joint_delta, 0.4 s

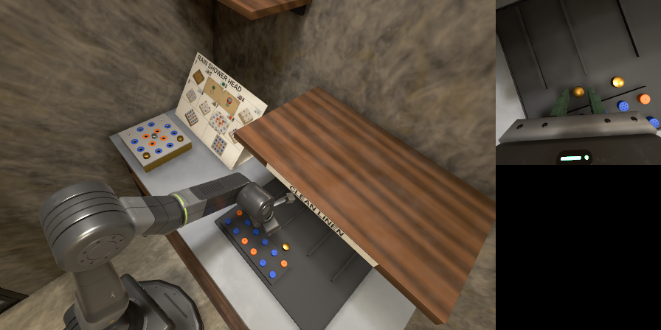R joints 11 26 88 -7 45 19, 572 -183 46, 33 -16 -93, -42 -91 0, 36. Torso joints 290. Base. Camera 216 -278 803, 52 32 -79, 63 -77 10

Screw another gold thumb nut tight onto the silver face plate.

R500514516496471506500
